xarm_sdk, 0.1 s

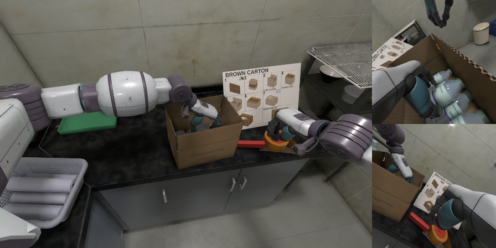R 666 -121 208, 24 13 -96, 83 48 27, 0, tips 20 52 152, 30 66 155, 5 65 154. L 689 141 107, -2 3 -100, -59 81 3, 63, tips 22 -16 153, 30 -99 155, 6 -99 154. Base. Head 20 46. Camera 157 28 701, 65 24 -72, 35 -94 0
right.set_servo_cartesian([666.0, -120.7, 208.0, 164.2, 0.3, 119.9])
right.set_gripper_position(0)
right.move_thumb(20.2, 51.6, 152.5)
right.move_index(30.5, 65.6, 154.6)
right.move_middle(5.5, 65.3, 153.6)
left.set_servo_cartesian([689.1, 140.5, 106.6, 178.1, -0.1, -144.1])
left.set_gripper_position(451)
left.move_thumb(21.5, -15.5, 153.4)
left.move_index(30.0, -98.7, 154.7)
left.move_middle(5.7, -99.3, 154.4)
base.move(0.0, 0.0, 0.0)
head.move(20.5, 45.8)

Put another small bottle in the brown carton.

right.set_servo_cartesian([665.7, -120.9, 207.9, 164.2, 0.3, 119.9])
right.move_thumb(20.7, 53.6, 151.7)
right.move_index(30.1, 63.1, 153.8)
left.set_servo_cartesian([688.2, 140.8, 157.5, 178.0, -0.2, -144.1])
left.set_gripper_position(448)
left.move_thumb(21.4, -15.6, 153.3)
left.move_index(29.9, -99.7, 154.7)
left.move_middle(5.7, -99.6, 154.4)
base.move(0.0, 0.1, 0.0)
